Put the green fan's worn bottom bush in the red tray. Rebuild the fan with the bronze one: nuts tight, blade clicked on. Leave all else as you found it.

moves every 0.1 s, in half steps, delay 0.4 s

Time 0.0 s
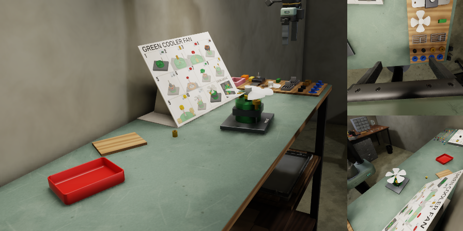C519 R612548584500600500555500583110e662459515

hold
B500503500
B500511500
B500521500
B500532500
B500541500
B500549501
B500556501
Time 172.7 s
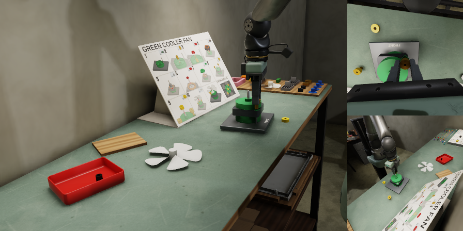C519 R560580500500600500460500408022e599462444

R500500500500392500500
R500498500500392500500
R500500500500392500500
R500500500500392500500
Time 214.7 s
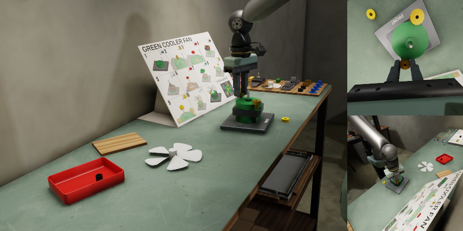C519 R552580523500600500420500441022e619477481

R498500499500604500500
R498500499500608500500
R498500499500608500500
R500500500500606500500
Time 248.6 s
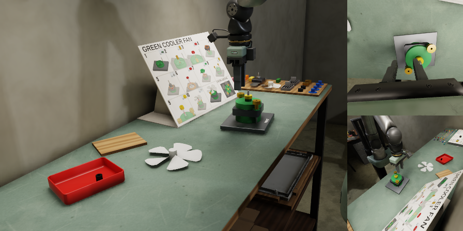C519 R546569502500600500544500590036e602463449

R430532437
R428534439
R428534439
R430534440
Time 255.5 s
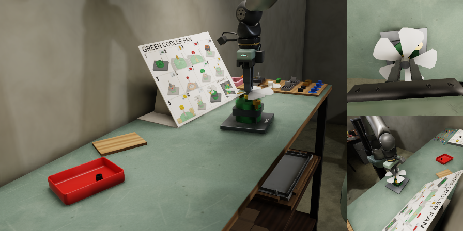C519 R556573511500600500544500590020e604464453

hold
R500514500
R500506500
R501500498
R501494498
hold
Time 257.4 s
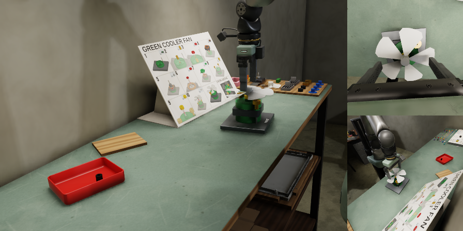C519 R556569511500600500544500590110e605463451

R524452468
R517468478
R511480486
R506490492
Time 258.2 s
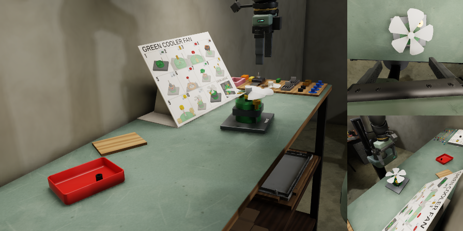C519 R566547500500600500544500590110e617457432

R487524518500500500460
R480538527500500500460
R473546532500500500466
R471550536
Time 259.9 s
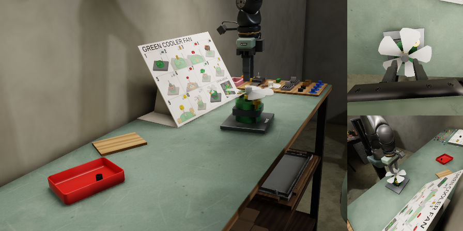C519 R556565511500600500544500590036e606462449

hold
R500500500500500500464
hold
hold
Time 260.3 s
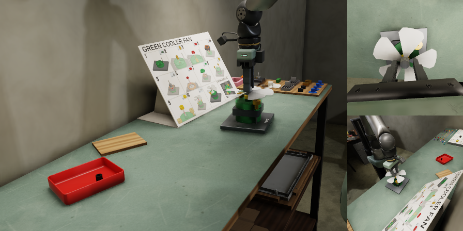C519 R556573511500600500544500590036e605464453

hold
hold
R500496500
R500494500
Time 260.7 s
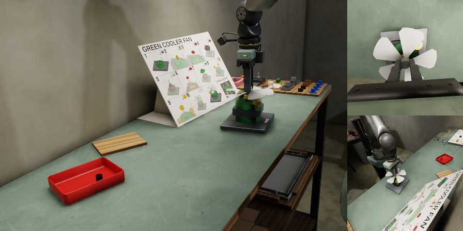C519 R557573511500600500543500590020e605464453

R500492500
R500488500
R500482500
R500476500
R501474498
R500484500
R500492500
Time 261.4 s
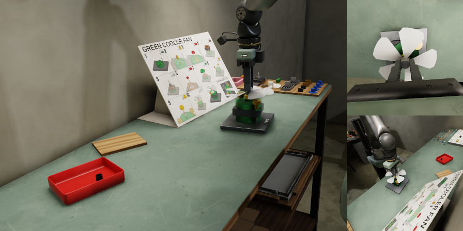C519 R556572511500600500544500590020e605464453

hold
R500500500
hold
R500498497
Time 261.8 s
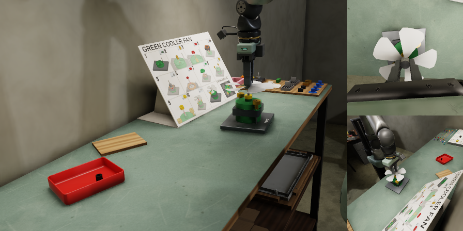C519 R556567511500600500544500590020e606463451

R496490495
R492480487
R478480469
R464488448
R451504428
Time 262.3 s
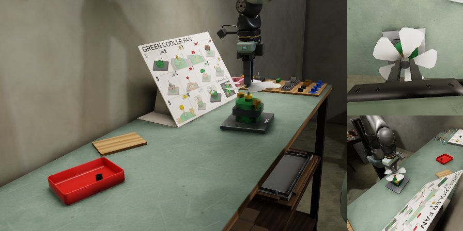C519 R556567511500600500544500590020e606463450

R447518418
R445532416
R446540419
R448550423
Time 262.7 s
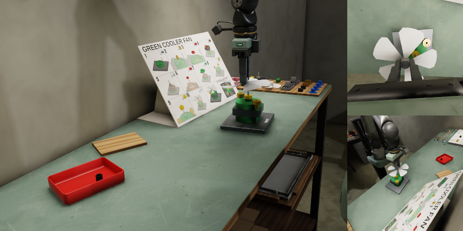C519 R550564502500600500544500590020e606461446

R451558428
R456570435
R462576444
R473576460
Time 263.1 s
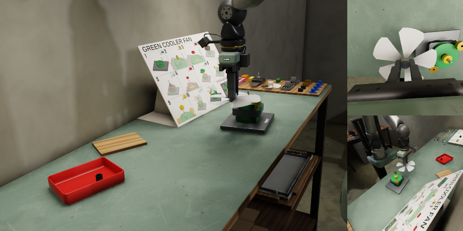C519 R538571484500600500544500590020e602462443

R482572474
R492556487
R498536496
R501516498
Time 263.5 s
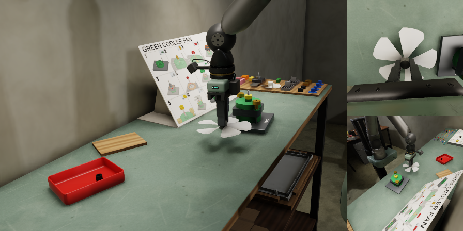C519 R529587471500600500543500590020e592465446

R500504500
hold
hold
R500500500500500500516
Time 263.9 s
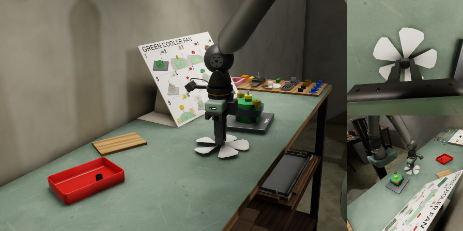C519 R528598468500600500544500590020e584470450

hold
hold
hold
R500492500
R500476500
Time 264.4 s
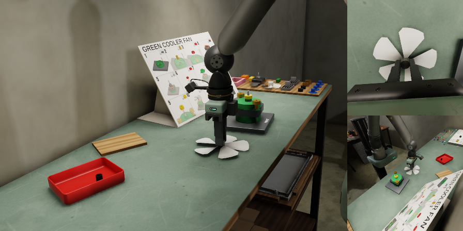C519 R528598468500600500544500590026e583470450

R507460508
R518450519
R535444534
R550446547
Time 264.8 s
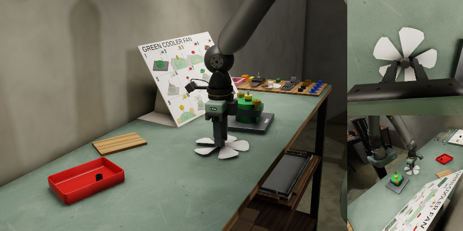C519 R528597468500600500544500590036e584470449

R560452557
R563456562
R565462564
R566470565
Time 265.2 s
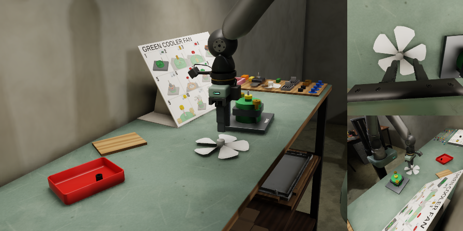C519 R532587472500600500543500590036e592465446

R565478564
R561486558
R546500545
R530512530
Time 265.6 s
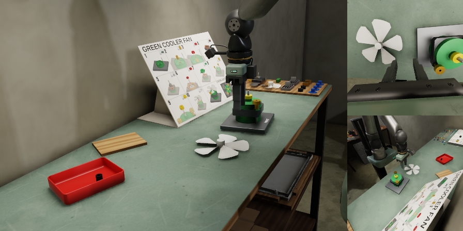C519 R546577485500600500544500590036e603462444

R515514516
hold
hold
hold
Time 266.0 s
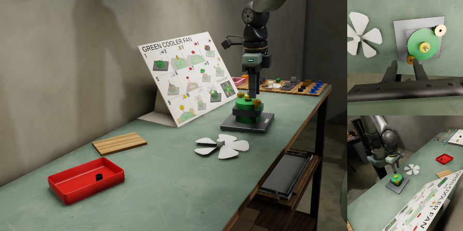C519 R558574498500600500544500590036e608461445

R500512500500500500497
R498522499
R497522500
R500518500
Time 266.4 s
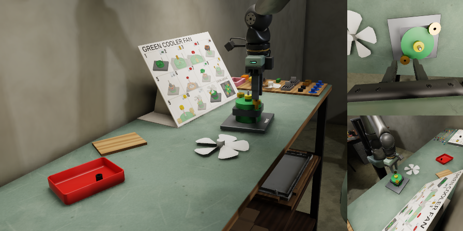C519 R560576500500600500544500590036e607461446

R502512501
R500504500
hold
hold
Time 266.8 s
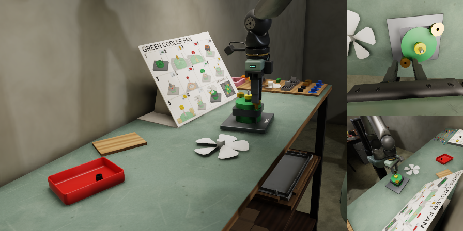C519 R560579500500600500543500590033e606462448

R500500500500500500467
hold
hold
hold
R500500500500506500500
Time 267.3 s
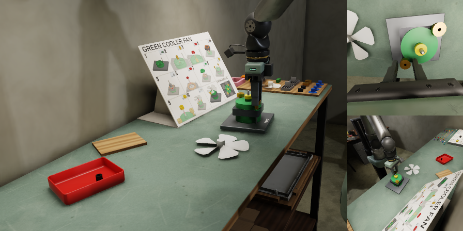C519 R560581500500600500544500590033e606462449

R500500500500544500500
R502500501500586500500
R502500501500604500500
R500500500500604500500
R502500501500608500500
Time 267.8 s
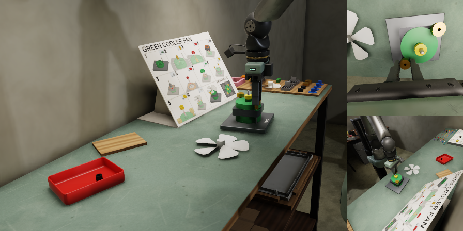C519 R560581500500600500545500590024e606462449

R502500501500602500500
R502500501500562500500
R502500501500520500500
hold
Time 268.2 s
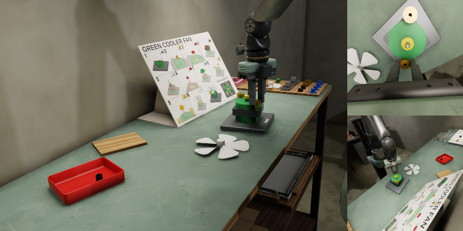C519 R560581500500600500592500540024e604462447

hold
R502500501500544500500
R503500500500580500500
R503500500500562500500
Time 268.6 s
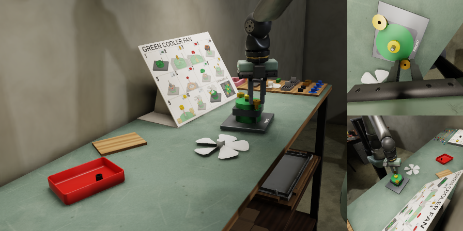C519 R560581500500600500600500493022e602462446

hold
hold
hold
R500500500500500500500
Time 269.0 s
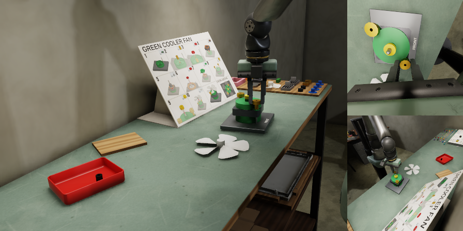C519 R560581500500600500594500465024e602462446

hold
hold
hold
R500500500500500500512
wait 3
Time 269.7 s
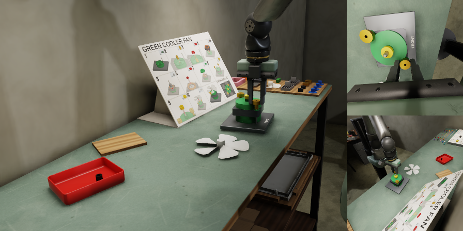C519 R560581500499600500590501456023e602462445

R500494500
R501480498500498500500
R500468497500488500500
R492468491501466498500
R480476480500448497500
